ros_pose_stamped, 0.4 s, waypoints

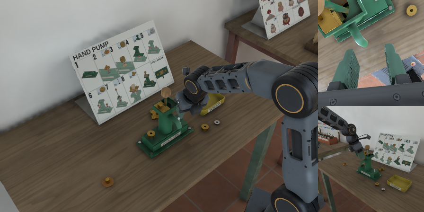R 468 -200 205, 26 -22 -94, -64 -77 0, 42. Camera 161 577 1009, 34 -64 -69, -88 -47 0
pose: {position: {x: 0.4679, y: -0.2003, z: 0.2054}, orientation: {x: 0.926, y: -0.335, z: 0.161, w: 0.058}}
gripper: {position: 0.0417}

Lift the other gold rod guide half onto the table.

pose: {position: {x: 0.5174, y: -0.1621, z: 0.2309}, orientation: {x: 0.753, y: -0.647, z: 0.094, w: 0.077}}
